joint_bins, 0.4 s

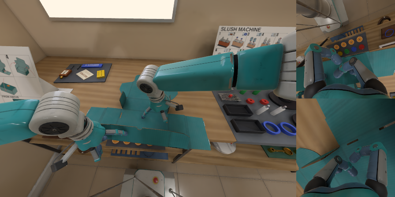R joints 55 -1 -85 50 50 -80 -32, 411 -50 826, 8 -30 -95, -20 93 -31, 61, tips 0 23 85, 20 0 91, 0 98 106, -20 0 91. L joints 17 38 -63 112 31 -81 1, 254 183 836, 2 -5 -100, -40 91 -5, 53, tips 0 -24 85, 19 0 91, 0 -90 112, -19 0 91. Torso joints 631. Base. Head 4 49. Camera 152 5 1222, 65 4 -76, 7 -100 0

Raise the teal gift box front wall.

128 128 128 128 128 128 128 120 128 128 128 128 128 128 128 129 127 128 128 128 139 121 126 113 134 122 118 123 128 128 128 128 128 128 128 125 126 128 128 128 128 128 128 128 128 128
